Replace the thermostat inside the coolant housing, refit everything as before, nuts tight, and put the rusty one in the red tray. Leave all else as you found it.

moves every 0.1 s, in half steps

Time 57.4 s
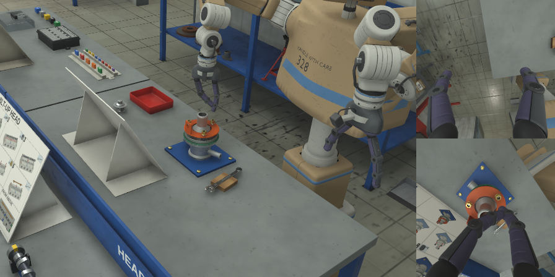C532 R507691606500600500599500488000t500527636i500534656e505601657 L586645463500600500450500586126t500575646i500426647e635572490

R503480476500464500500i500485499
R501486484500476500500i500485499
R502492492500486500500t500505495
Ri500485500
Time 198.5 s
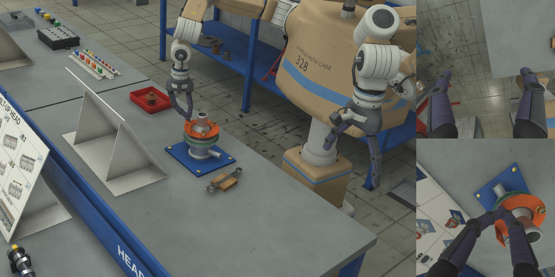C532 R487704608499600500600501501000t500525637i500531656e502609654 L586645463500600500450500586126t500575646i500426647e636572490

R521498476i500488500e503500476
R508498469i500487500e503506466
R491496472i500483499e502506468
R480498480i500478498e503504476
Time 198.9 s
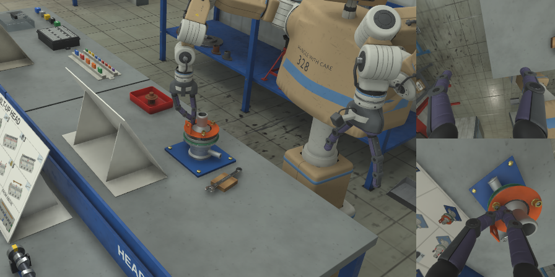C532 R489704603500600500600500501000t500525636i500536657e503609649 L587645463500600500450500586126t500575646i500426647e635572490

R472498496i500476497
R473498513t500508493i500473496
R482498527t500508493i500471495
R497498534t500507495i500480497
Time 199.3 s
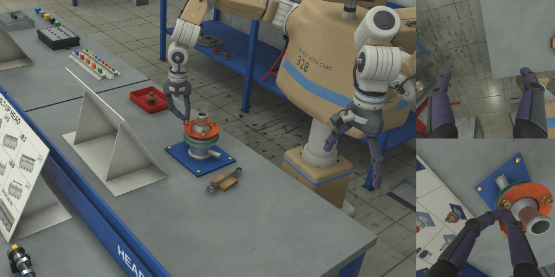C532 R484704603500600499600500501000t500524637i500530656e503610649 L586645462500600500450500586126t500575646i500426647e636572490

R512498533t500509493i500482498
R522498521t500508492i500487499
R530498504t500511489i500489500
R529496490t500508492i500485499
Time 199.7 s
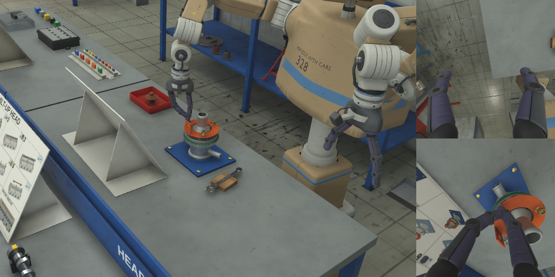C532 R487704608500600500600500501000t500524637i500531657e502609654 L586645463500600500450500586126t500575646i500426647e636572490

R521496476i500488499
R508498469t500507494i500485499
R492496470i500482498
R480498480t500508494i500478497
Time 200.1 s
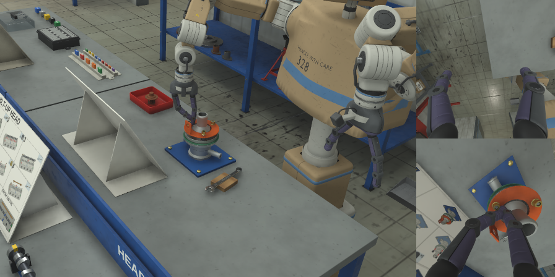C532 R489704603500600500600500501000t500525636i500535657e503609650 L587645463500600500450500586126t500575646i500426647e635572490

R482498490i500475497
R492498500i500475496
R499496506t500507494i500483498
Ri500486498
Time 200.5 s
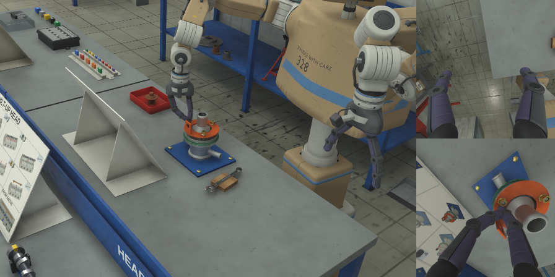C532 R486704601500600500600500501000t500525637i500531656e503610648 L586645463500600500450500586126t500575646i500426647e636572490

Rt500508493i500484498
Rt500507494i500487499
hold
Rt500506494i500487500
R503494505t500507493
R503476505i500484499
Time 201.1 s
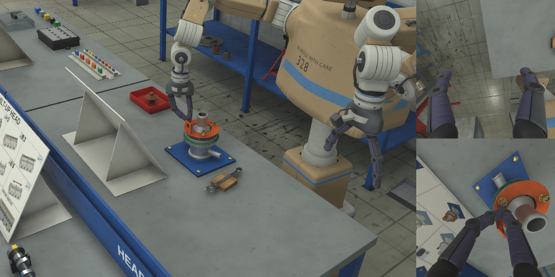C532 R486703601500600500600500501000t500524637i500532657e503610648 L586645463500600500450500586126t500575646i500426647e636572490

R505452503500498500500i500486498
R509432498500490500500t500509493
R515426489500478500500t500508494i500485498
R528448475500458500500t500508493i500487499
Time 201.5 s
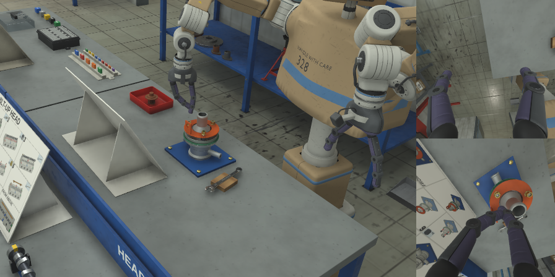C532 R488690600499600499599501512000t500526637i500532656e505602649 L586645463500600500450500586126t500575646i500426647e636572490

R540476465500440498500t500506495
R550492455500424498500i500483497e518480453
R557496448500412500500t500508494i500486498
R559496449500410500500t500510492
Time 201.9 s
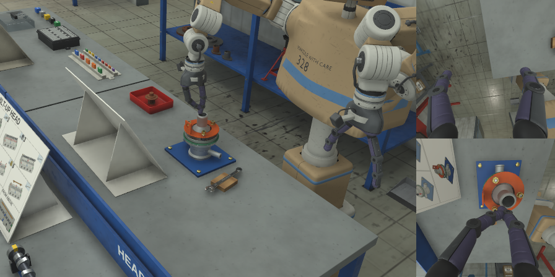C532 R499689590500600500577500564000t500526636i500533656e509597641 L586645463500600500450500586126t500575646i500426647e636572490

R559498449500410500500t500507494i500487499
R552504455500420500500t500506493i500486500
R544512462498430500500t500504495
R531538476498454500500i500485499
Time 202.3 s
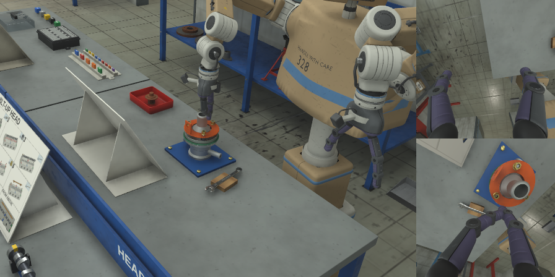C532 R509691580500600500532500595000t500525636i500533657e513596631 L586645463500600500450500586126t500575646i500426647e636572490

R518562489498474500500t500506496i500483498
R507564497t500508494i500486498
R500546500
R487524495t500506495
